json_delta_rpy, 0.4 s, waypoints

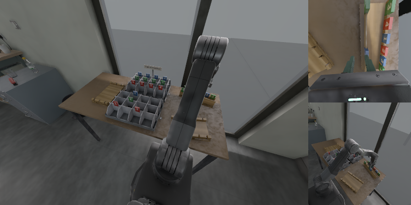R 655 -133 129, 0 1 -100, 99 -15 0, 31. Base. Head 19 46. Camera -91 26 691, 66 23 -72, 33 -95 0

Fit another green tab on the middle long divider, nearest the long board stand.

{"arm": {"position": {"x": 88.6, "y": -125.6, "z": -26.1}, "rotation": {"roll": 0.1, "pitch": 0.0, "yaw": -2.5}}, "head": {"pan": -0.1, "tilt": 0.0}}
